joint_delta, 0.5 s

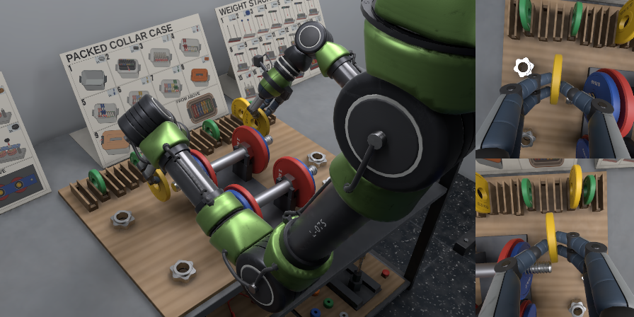R joints 0 19 94 38 -91 88, 659 -156 149, 39 -3 -92, 2 -100 4, 5, tips 0 -15 144, 12 7 146, -12 7 147. L joints 2 16 97 40 -92 88, 636 170 136, 37 1 -93, -1 -100 -1, 5, tips 0 12 144, 12 -10 146, -12 -10 146. Torso joints 650. Base. Camera -105 629 870, 57 -53 -62, -66 -75 4

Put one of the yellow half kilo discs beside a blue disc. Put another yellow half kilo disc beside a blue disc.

R522409600523487518495t500524488i500481490m500479489 L498453561508488510495t500477488i500519490m500518491 B500500500
